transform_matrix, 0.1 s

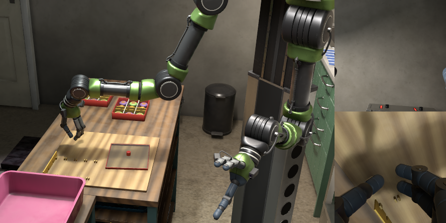R 521 -512 83, -5 8 -100, -47 88 10, 14, tips 0 -16 145, 12 15 147, -12 15 147. L 531 383 363, 94 34 0, 0 0 -100, 126, tips 0 75 145, 12 -74 147, -12 -74 147. Base. Camera 1175 1027 1023, -53 -72 -45, -81 58 3
right matrix: -0.881 -0.470 -0.054 0.521 -0.473 0.877 0.084 -0.512 0.008 0.099 -0.995 0.083; gripper: 0.014; thumb: 0.000 -0.016 0.145; index: 0.012 0.015 0.147; middle: -0.012 0.015 0.147
left matrix: 0.343 0.005 0.939 0.531 -0.939 -0.001 0.343 0.383 0.002 -1.000 0.004 0.363; gripper: 0.126; thumb: 0.000 0.075 0.145; index: 0.012 -0.074 0.147; middle: -0.012 -0.074 0.147
base: 0.000 0.000 0.000

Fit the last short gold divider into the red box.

right matrix: -0.769 -0.637 -0.060 0.592 -0.639 0.765 0.076 -0.477 -0.003 0.097 -0.995 0.083; thumb: 0.000 -0.016 0.146
left matrix: 0.343 0.005 0.939 0.531 -0.939 0.000 0.343 0.383 0.002 -1.000 0.004 0.363
